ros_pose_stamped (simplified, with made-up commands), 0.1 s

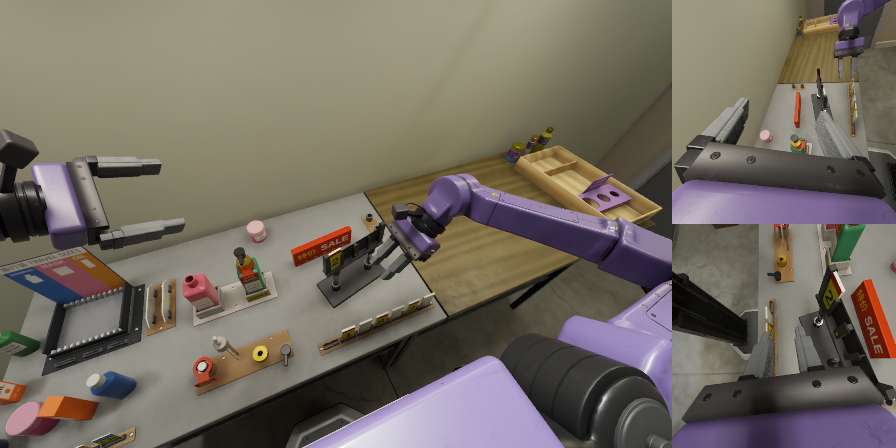R 364 -236 1050, -6 66 -75, 100 10 1, 32. L 486 106 1280, 33 -84 -43, -90 -14 -41, 94. Base. Camera 122 -29 1556, 60 -24 -76, -37 -93 0
right_pose: {position: {x: 0.3641, y: -0.2358, z: 1.0501}, orientation: {x: -0.627, y: -0.694, z: -0.240, w: 0.259}}
right_gripper: {position: 0.0319}
left_pose: {position: {x: 0.4855, y: 0.1060, z: 1.2798}, orientation: {x: 0.568, y: -0.628, z: 0.497, w: 0.188}}
left_gripper: {position: 0.0940}
base: {forward: 0.0000, left: 0.0000, turn_left: 0.000}

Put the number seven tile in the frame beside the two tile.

right_pose: {position: {x: 0.3225, y: -0.2742, z: 1.0141}, orientation: {x: -0.652, y: -0.672, z: -0.245, w: 0.249}}
left_pose: {position: {x: 0.4855, y: 0.1064, z: 1.2799}, orientation: {x: 0.569, y: -0.628, z: 0.496, w: 0.189}}
base: {forward: -0.0001, left: 0.0000, turn_left: 0.000}
